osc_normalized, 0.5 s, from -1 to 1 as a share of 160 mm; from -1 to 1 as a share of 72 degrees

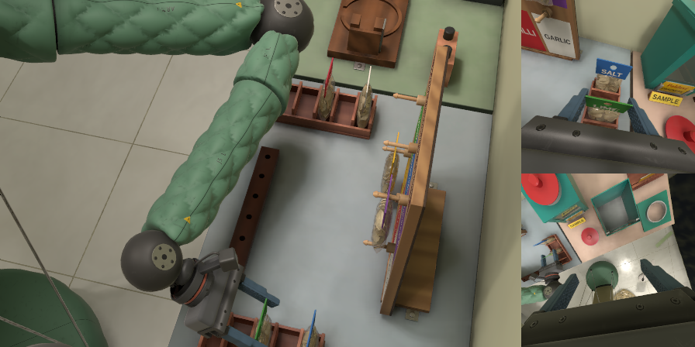R 694 -259 1226, 0 0 -100, 0 -100 0, 110. L 692 92 866, 78 15 -60, 19 -98 0, 69. Base. Camera 901 -349 1950, -25 52 -81, 90 43 -1

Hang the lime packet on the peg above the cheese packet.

[0.000, 0.000, 0.000, 0.000, 0.000, 0.000, -1.00, 0.000, 0.005, 0.185, 0.000, 0.000, 0.000, -0.24, 0.000, 0.000, 0.000]
